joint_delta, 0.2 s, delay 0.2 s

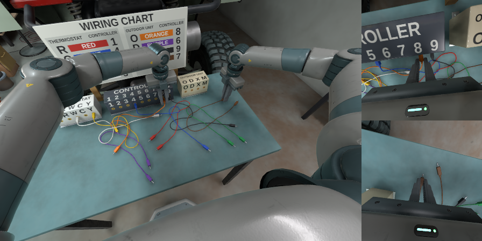R joints 76 59 -93 91 -98 75 -61, 602 -442 16, 0 0 -100, -100 -7 0, 11. L joints 84 -4 -102 62 -90 77 -114, 660 -115 46, 1 0 -100, -1 -100 0, 15. Torso joints 717. Base. Camera 125 -26 631, 55 -18 -82, -32 -95 0

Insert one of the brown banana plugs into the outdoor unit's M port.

R500500500500500500500489 L500497500489498498493485
